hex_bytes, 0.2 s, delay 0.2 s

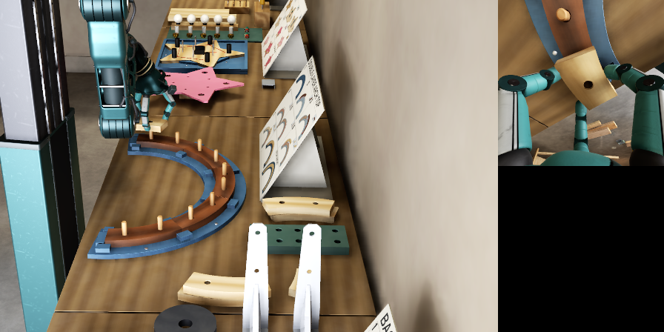R -273 853 1977, 0 100 0, -94 0 -35, 63, tips 0 -38 152, 38 22 152, -33 19 152. Base. Camera 1788, 1 45 89, 100 -2 0

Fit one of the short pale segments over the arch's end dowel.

8047FE841800800800AD080080080080D800800800800800800800800
